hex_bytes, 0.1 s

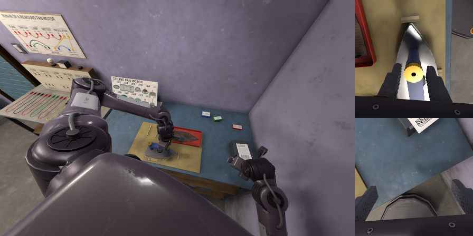R 305 602 170, 20 94 28, 81 0 -59, 110. L -63 700 328, 0 100 0, -39 0 -92, 36. Head 36 51. Camera 839, 0 78 63, 100 0 0

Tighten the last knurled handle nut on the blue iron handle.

8008008008008008000007FF8067FE7F780152EABF800800
